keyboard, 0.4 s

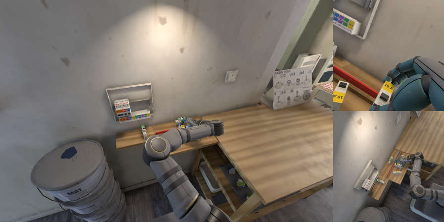R 99 575 559, -47 87 15, -29 -31 90, 41, tips 13 12 105, 18 65 105, 4 66 106. Base. Head -17 38. Camera 1527, 0 62 78, 100 0 0

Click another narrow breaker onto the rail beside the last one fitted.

> x15 thumb 0 5 -1 index -1 -2 0 middle -1 -1 0
